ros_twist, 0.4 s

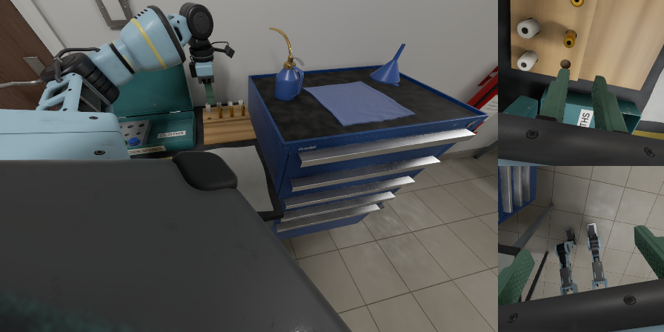R 499 -117 346, 1 0 -100, 0 -100 0, 110. L 398 607 109, 1 0 -100, -42 -91 0, 26. Base. Head 54 49. Camera 177 64 395, 38 54 -75, 81 -58 0

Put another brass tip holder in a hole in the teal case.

right_twist: {linear: {x: 0.000, y: 0.000, z: 0.000}, angular: {x: 0.00, y: 0.00, z: 0.00}}
right_gripper: {position: 0.110}
left_twist: {linear: {x: 0.065, y: 0.010, z: -0.109}, angular: {x: 0.00, y: 0.00, z: 0.00}}
left_gripper: {position: 0.026}
cmd_vel: {linear: {x: 0.000, y: 0.000}, angular: {z: 0.000}}
head: {pan: 0.00, tilt: 0.00}
